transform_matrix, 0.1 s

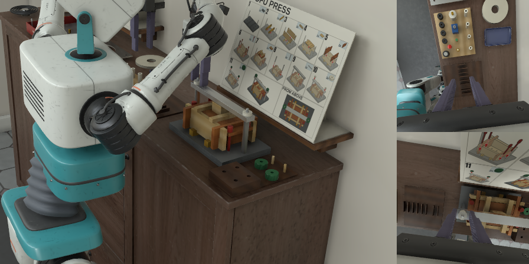R 447 94 152, 1 0 -100, 9 -100 0, 37. L 371 331 184, 0 0 -100, 100 10 0, 41. Base. Camera -438 -1458 913, 44 77 -46, 88 -48 5
right matrix: 0.996 0.094 0.008 0.447 0.094 -0.996 -0.001 0.094 0.008 0.002 -1.000 0.152; gripper: 0.037
left matrix: -0.097 0.995 -0.004 0.371 0.995 0.097 -0.003 0.331 -0.003 -0.005 -1.000 0.184; gripper: 0.041
base: 0.000 0.000 0.000

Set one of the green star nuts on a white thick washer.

right matrix: 0.995 0.095 0.008 0.445 0.095 -0.996 0.000 0.092 0.008 0.001 -1.000 0.170
left matrix: -0.096 0.995 -0.004 0.371 0.995 0.096 -0.002 0.331 -0.002 -0.005 -1.000 0.184
